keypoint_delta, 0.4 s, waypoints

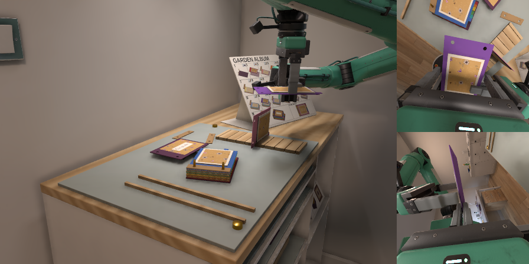R 270 131 851, -4 0 -100, 0 100 0, 4. L 231 118 814, 1 100 1, 4 -1 100, 110. Base. Camera 335, 0 29 96, 100 0 0

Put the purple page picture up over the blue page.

R500500500500504500500495500 L500506500 B500500500
